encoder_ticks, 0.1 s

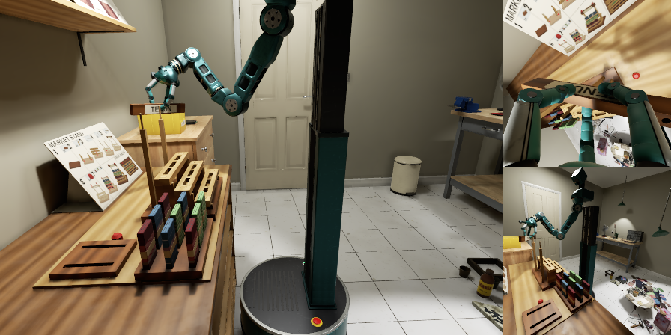R joints 18 25 118 46 -91 159, 548 -7 353, 29 32 -90, -80 -44 -41, 33, tips 0 -29 150, 25 15 154, -13 8 152. Torso joints 807. Base. Camera 132 1127 472, 5 -95 -32, -100 -4 -3
2251,2330,3388,2576,1015,3858,33,0,-29,150,25,15,154,-13,8,152,807,0,0,2048

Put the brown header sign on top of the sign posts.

2194,2409,3373,2617,949,3882,18,0,-26,149,22,13,153,-1,1,145,807,0,0,2048
